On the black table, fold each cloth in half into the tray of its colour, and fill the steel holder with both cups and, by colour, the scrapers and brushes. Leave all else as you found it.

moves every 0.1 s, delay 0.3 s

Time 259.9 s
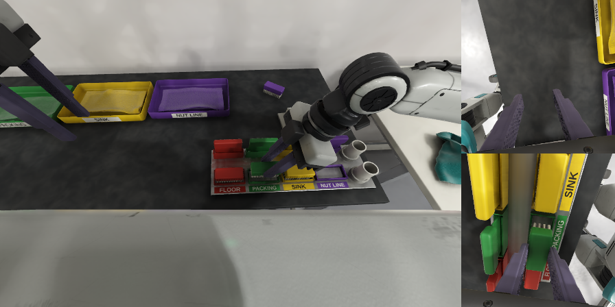C560 R523600295466594498504500400033e619541277 L422564302500600500499500600050e368524257 E500560

hold
R499502500
R499504500
R499505500
R499505500
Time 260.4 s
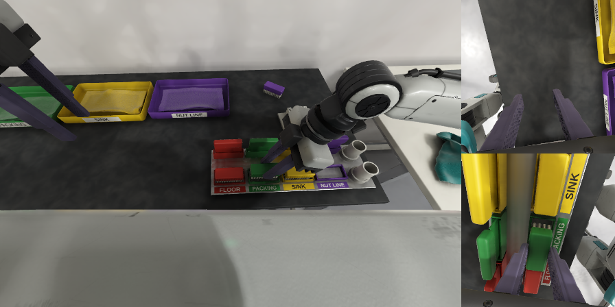C560 R523602295466594499504500400033e619541277 L422564302500600500499500600050e368524257 E500560

R500506500
R500506500
R500506500
R500506500
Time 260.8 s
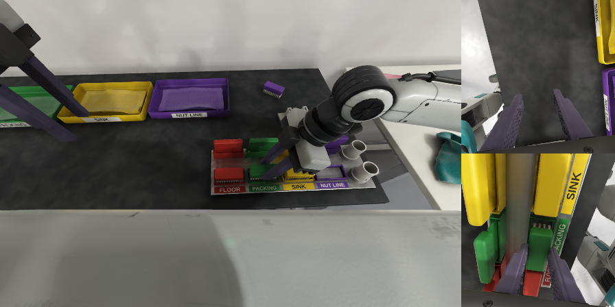C560 R523604295466594499504500400033e619542277 L422564302500600500499500600050e368524257 E500560

R500505500
R501505500
hold
hold
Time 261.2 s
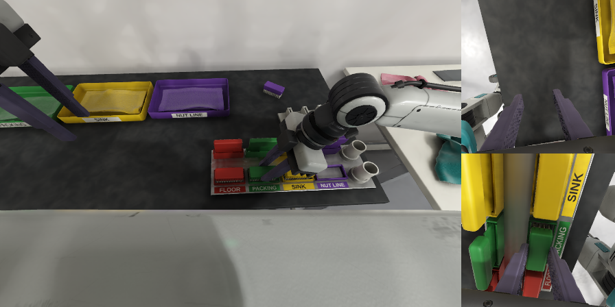C560 R522606295466594499504500400033e619543277 L422564302500600500499500600050e368524257 E500560

R501503500500500499519
R501501500
hold
hold
R500500500
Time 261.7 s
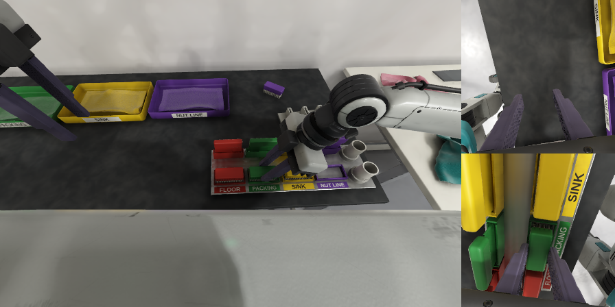C560 R523606295465594499505500400033e619543276 L422564302500600500499500600050e368524257 E500560

R500499500
hold
hold
hold
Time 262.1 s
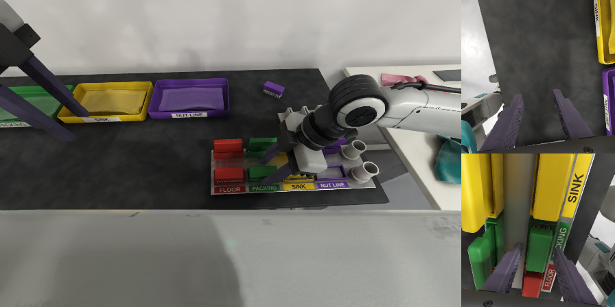C560 R523606295466594499505500400052e619543277 L422564302500600500499500600050e368524257 E500560

R500494500
R500487500e499490502
R500479500
R500472500
R499464500
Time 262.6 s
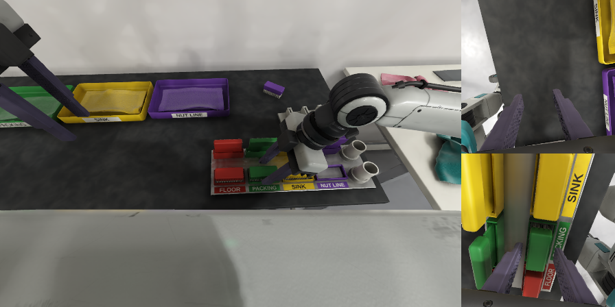C560 R523605295466594499505500400052e619543277 L422564302500600500499500600050e368524257 E500560

R500459501
R501462505499501500500
R502468512499502500500
R505481525500504501500
